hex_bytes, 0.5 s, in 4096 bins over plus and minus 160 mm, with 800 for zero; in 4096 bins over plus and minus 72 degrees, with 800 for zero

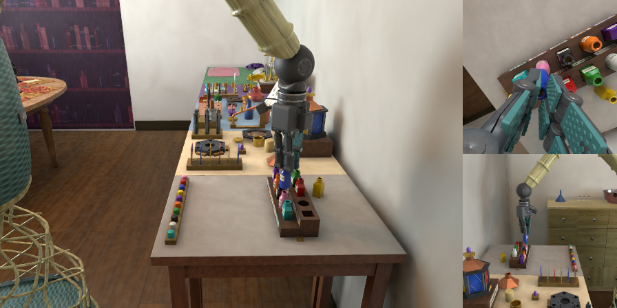R 135 338 749, 0 100 0, 69 0 73, 10. Camera 494, 0 39 92, 100 0 0

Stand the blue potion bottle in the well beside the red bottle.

6048E692B7FF8019AAFFD
